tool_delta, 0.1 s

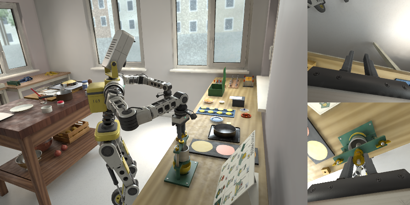R 112 561 999, 0 100 0, -58 0 -81, 29. L 80 680 1628, 0 100 0, 40 0 92, 28. Base. Camera 807, -2 35 94, 100 6 0

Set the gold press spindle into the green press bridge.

R501500501501501553472 L500500500 B500500500
